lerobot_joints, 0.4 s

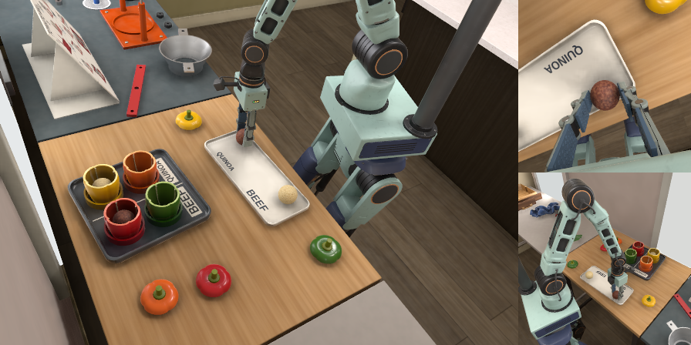R joints -3 23 -10 139 13 19 -24, 342 -35 49, 0 0 -100, 10 -99 0, 48. Torso joints 418. Base. Camera 617 839 872, -25 -64 -73, -96 23 12
{"j1.pos": -3.0, "j2.pos": 23.4, "j3.pos": -10.2, "j4.pos": 138.8, "j5.pos": 12.5, "j6.pos": 18.8, "j7.pos": -24.1, "grip.pos": 34, "t1.pos": 418.0, "forward.pos": 0.0, "left.pos": 0.0, "turn_left.pos": 0.0}

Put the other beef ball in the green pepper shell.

{"j1.pos": -12.0, "j2.pos": 20.9, "j3.pos": -12.3, "j4.pos": 130.2, "j5.pos": 9.0, "j6.pos": 29.7, "j7.pos": -15.4, "grip.pos": 32, "t1.pos": 418.1, "forward.pos": -0.1, "left.pos": 0.1, "turn_left.pos": 0.0}
